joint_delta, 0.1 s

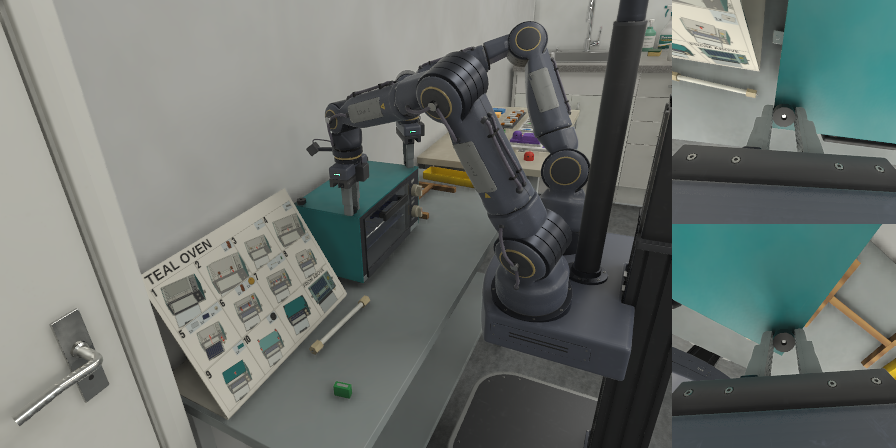R joints -4 25 12 88 -25 75 -14, 481 -176 190, 0 0 -100, 61 -79 0, 24. L joints -14 25 1 88 -21 73 25, 479 163 190, 0 0 -100, 7 -100 0, 24. Torso joints 442. Base. Camera -62 1040 667, 50 -74 -45, -85 -52 -9

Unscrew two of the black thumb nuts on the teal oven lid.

R501500500499500501497514 L500501500500500500499515 B500500500
